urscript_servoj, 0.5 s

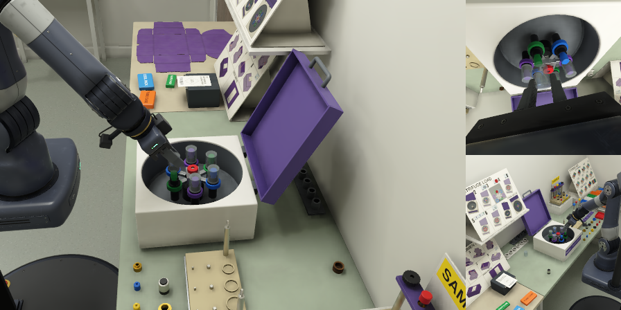R joints 26 11 120 49 31 -82, 427 -84 183, 55 16 -82, -28 96 0, 27. Torso joints 494. Base. Camera 400 -862 792, 16 78 -61, 99 -16 6
servoj([0.4572, 0.1957, 2.1004, 0.8533, 0.5373, -1.4230])
rq_move(193)
set_torso([0.494])
set_base([0.000, 0.000, 0.0000])

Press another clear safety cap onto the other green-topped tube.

servoj([0.4609, 0.2311, 2.1092, 0.9126, 0.5114, -1.4942])
rq_move(214)
